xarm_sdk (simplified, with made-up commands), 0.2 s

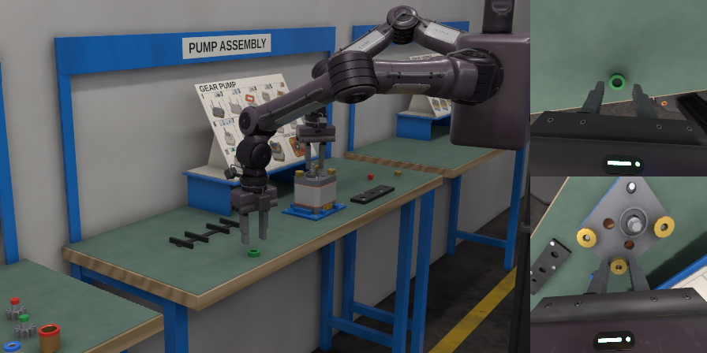R 552 -40 980, 0 1 -100, 77 64 1, 30. L 523 406 898, 0 0 -100, -42 -91 0, 43. Base. Camera -177 1721 1444, 44 -86 -26, -89 -46 1
right.set_servo_cartesian([552.3, -40.4, 979.5, 179.6, -0.3, 130.0])
right.set_gripper_position(230)
left.set_servo_cartesian([522.7, 406.1, 898.2, 179.9, -0.1, -25.0])
left.set_gripper_position(332)
base.move(0.0, 0.0, 0.0)

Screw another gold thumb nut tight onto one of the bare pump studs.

right.set_servo_cartesian([552.2, -40.8, 979.8, 179.8, -0.3, 141.2])
right.set_gripper_position(0)
left.set_servo_cartesian([522.7, 406.0, 898.3, 179.9, -0.1, -25.0])
